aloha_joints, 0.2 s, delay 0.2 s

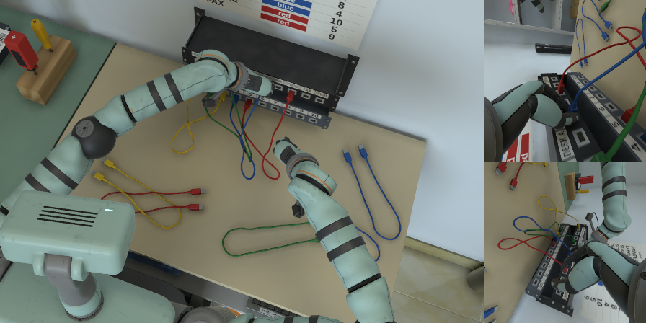R joints 116 101 -86 121 105 -49 -17, 531 -274 245, 63 -24 -74, 35 94 0, 14, tips 13 21 105, 13 58 106, 5 37 62. L joints 113 11 -65 34 108 -56 -42, 694 -146 207, 62 -1 -78, 0 100 -2, 4, tips 17 -27 105, 13 -48 105, 5 -38 53. Torso joints 178. Base. Camera 23 -291 1219, 41 11 -91, 33 -94 3
[1.966, 0.197, -1.140, 0.597, 1.885, -0.984, -0.737, 0.04, 0.017, -0.027, 0.105, 0.013, -0.048, 0.105, 0.005, -0.038, 0.053, 2.026, 1.757, -1.506, 2.119, 1.840, -0.860, -0.304, 0.17, 0.013, 0.021, 0.105, 0.013, 0.058, 0.106, 0.005, 0.037, 0.062, 0.178, 0.000, 0.000, 0.000]

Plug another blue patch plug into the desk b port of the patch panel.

[1.959, 0.242, -1.171, 0.708, 1.841, -0.965, -0.648, 0.08, 0.017, -0.024, 0.105, 0.013, -0.051, 0.105, 0.005, -0.038, 0.053, 2.029, 1.764, -1.504, 2.126, 1.841, -0.862, -0.302, 0.17, 0.014, 0.020, 0.105, 0.013, 0.058, 0.106, 0.005, 0.037, 0.062, 0.177, 0.000, 0.000, 0.000]
